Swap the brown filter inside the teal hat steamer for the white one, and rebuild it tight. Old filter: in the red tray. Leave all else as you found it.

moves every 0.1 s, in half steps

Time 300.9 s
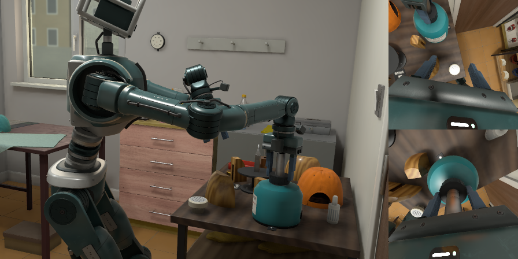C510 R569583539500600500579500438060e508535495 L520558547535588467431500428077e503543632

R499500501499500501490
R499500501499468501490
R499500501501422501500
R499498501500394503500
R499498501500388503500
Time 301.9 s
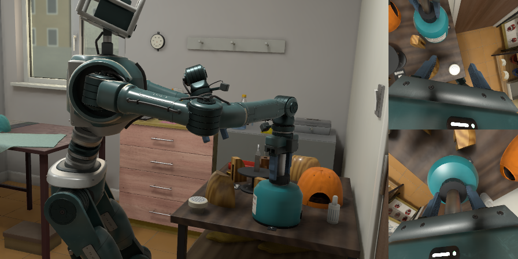C510 R569583539502600501566498576060e508533494 L520558547535588467431500428077e503543632

R497498500497388506500
R497498500497388506500
R497498500496388504500
R499498501496388504500
R499498501494388503500
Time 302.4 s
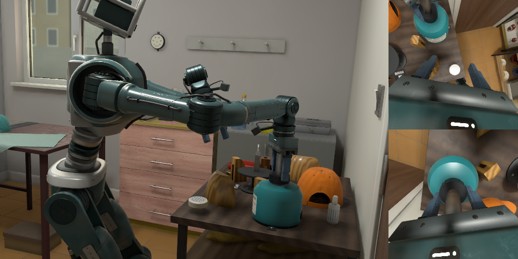C510 R569583539500600502468498595060e508531494 L520558547535588467431500428077e503543632

R497498500496388501500
R497498500496388501500
R499498499497388500500
R500498500497388500500
R500498500497388500500
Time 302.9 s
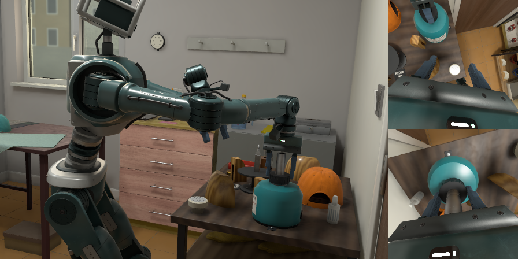C510 R569583539499600501402499520060e509530495 L520558547535588467431500428077e503543632

R500498500497388500500
R500498500500388500500
R499498499500386500500
R500498500500388503500
R500498500500390503500
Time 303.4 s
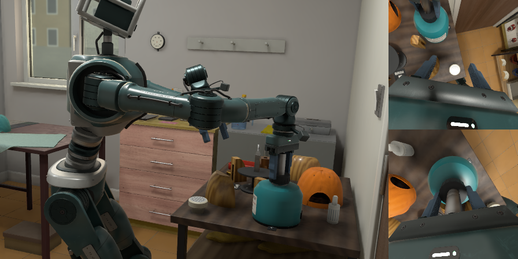C510 R569583539500600500426500433060e509529494 L520558547535588467431500428077e503543632

R500496500500388503500
R500496500500386503500
R500496500500388503500
R500496500500390503500
R500496500499420501500
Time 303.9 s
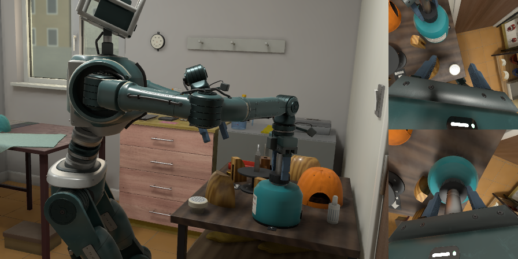C510 R569583539500600501530500405060e509528494 L520558547535588467431500428077e503543632

R500496500499466501500
R500498500499492501500
hold
R500500500500500500500
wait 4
R500500500500500500510
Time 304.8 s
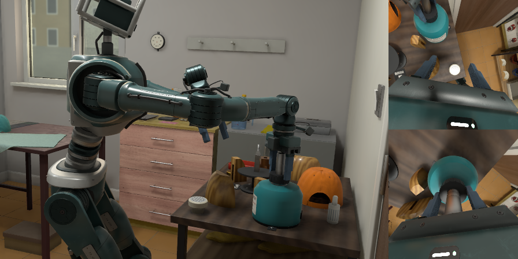C510 R569583539500600500544500410060e509528494 L520558547535588467431500428077e503543632

R500500500500500500508
hold
hold
R500500500500524500500
R500498500499568499500
